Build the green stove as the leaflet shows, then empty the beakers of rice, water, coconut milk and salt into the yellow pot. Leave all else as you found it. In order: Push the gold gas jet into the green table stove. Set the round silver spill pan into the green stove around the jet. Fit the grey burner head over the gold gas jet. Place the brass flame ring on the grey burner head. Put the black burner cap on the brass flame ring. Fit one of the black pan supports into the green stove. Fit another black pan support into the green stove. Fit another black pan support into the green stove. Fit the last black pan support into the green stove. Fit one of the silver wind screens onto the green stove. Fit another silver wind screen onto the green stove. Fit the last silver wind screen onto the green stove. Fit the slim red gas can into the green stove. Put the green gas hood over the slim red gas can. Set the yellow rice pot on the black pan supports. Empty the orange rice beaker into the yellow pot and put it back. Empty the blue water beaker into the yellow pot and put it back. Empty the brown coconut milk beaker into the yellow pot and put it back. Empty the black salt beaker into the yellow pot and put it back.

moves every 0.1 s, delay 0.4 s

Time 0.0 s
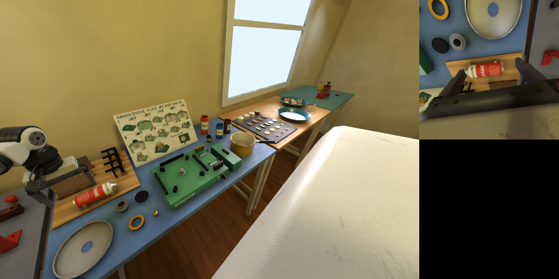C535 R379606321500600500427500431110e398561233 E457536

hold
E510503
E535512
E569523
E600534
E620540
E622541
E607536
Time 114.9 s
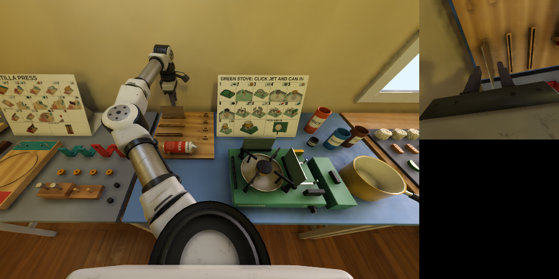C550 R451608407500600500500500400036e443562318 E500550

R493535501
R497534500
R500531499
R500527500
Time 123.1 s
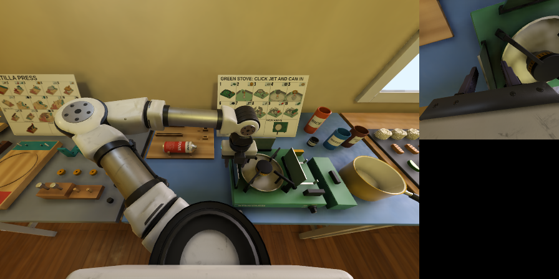C550 R522619319500600499600500500058e433551306 E500550

R500492500
R500483500
R500477501
R500474500
R500471500
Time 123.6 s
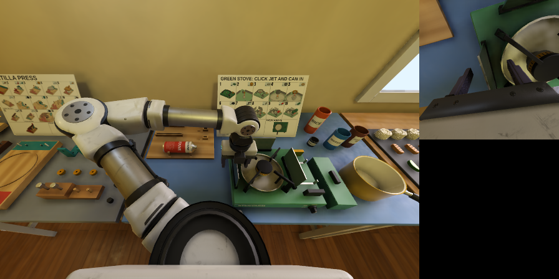C550 R522619319500600499600500499076e433551306 E500550

R497471502500498500500
R484476507500490500500e489494483
R468483513500480501500e480498472
R455489519500472500500
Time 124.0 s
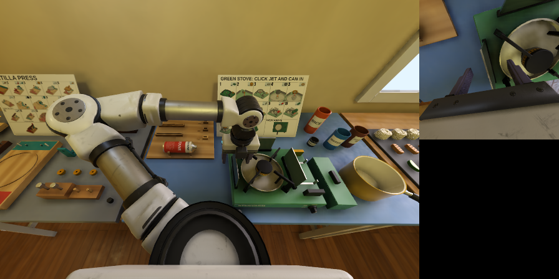C550 R522610319500600499600500499076e433547304 E500550

R447492522500468500500
R444495523500466500500
R443499523500466501500
R443504523500466501500
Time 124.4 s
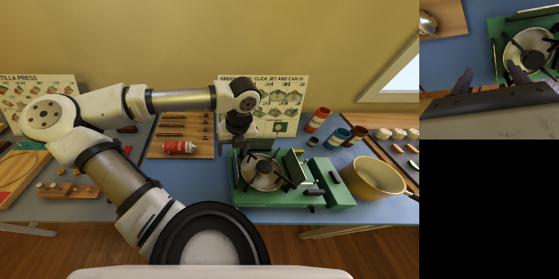C550 R515600322500600499599500513076e428544297 E500550

R443509523500466501500
R445514523500466500500
R446518523500466500500e493507483
R447521522500466501500e494508488
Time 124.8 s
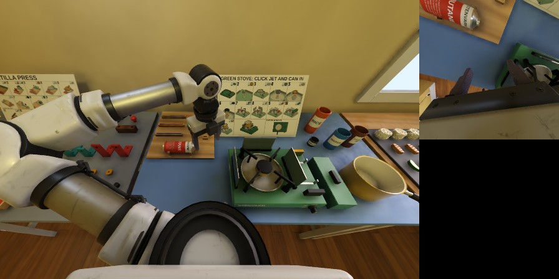C550 R493597331501600500581500558076e419543279 E500550

R449522521500468501500
R457520517500473501500
R468517513501479501500
R483514508501488501500
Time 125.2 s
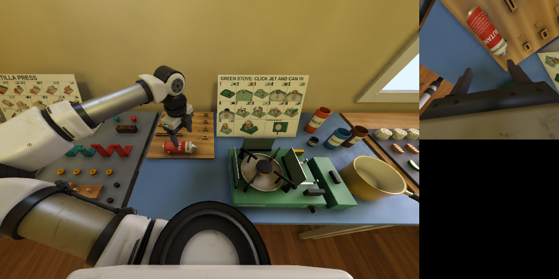C550 R469603341501600499543500590076e415545268 E500550

R494511504
R500507500500500500500
hold
hold
